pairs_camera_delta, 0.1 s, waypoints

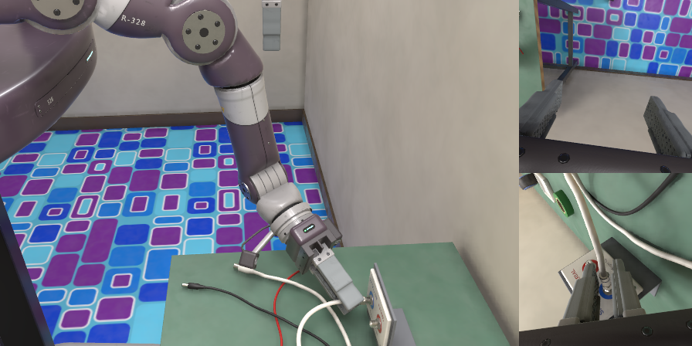R 127 180 721, 55 76 -35, -2 44 90, 19. L 22 -246 897, 1 83 55, 2 -55 83, 94. Base. Camera 1410, -1 -83 -55

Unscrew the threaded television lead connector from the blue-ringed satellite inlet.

R: position x=+4 y=+0 z=-1 rotation rx=+30.8 ry=-1.3 rz=+1.1 | L: position x=+1 y=+0 z=+0 rotation rx=+0.0 ry=+0.0 rz=+0.0 | base forward=+0 left=+0 turn_left=+0.0
